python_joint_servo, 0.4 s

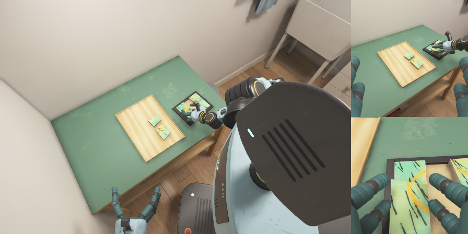R joints -54 37 -2 105 128 43 26, 246 -478 60, 60 -53 -60, -66 -75 0, 45, tips 19 -31 131, 19 31 131, -19 32 131, -19 -31 131. L joints -5 44 -9 137 93 -58 44, 353 53 389, 16 -93 -34, -98 -17 0, 112, tips 19 66 131, 19 -66 131, -19 -66 131, -19 66 131. Torso joints 860. Base. Camera 212 131 1047, 9 -49 -87, -99 -17 -1
right.servo_j([-0.938, 0.642, -0.038, 1.826, 2.227, 0.744, 0.446])
right.gripper.move(0.045)
right.move_thumb(0.019, -0.031, 0.131)
right.move_index(0.019, 0.031, 0.131)
right.move_middle(-0.019, 0.032, 0.131)
right.move_ring(-0.019, -0.031, 0.131)
left.servo_j([-0.096, 0.775, -0.159, 2.386, 1.619, -1.010, 0.775])
left.gripper.move(0.112)
left.move_thumb(0.019, 0.066, 0.131)
left.move_index(0.019, -0.066, 0.131)
left.move_middle(-0.019, -0.066, 0.131)
left.move_ring(-0.019, 0.066, 0.131)
torso.move(0.860)
base.move(0.000, 0.000, 0.000)

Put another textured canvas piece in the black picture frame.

right.servo_j([-0.927, 0.635, -0.042, 1.793, 2.192, 0.714, 0.483])
right.move_thumb(0.019, -0.030, 0.131)
right.move_middle(-0.019, 0.024, 0.130)
right.move_ring(-0.019, -0.024, 0.130)
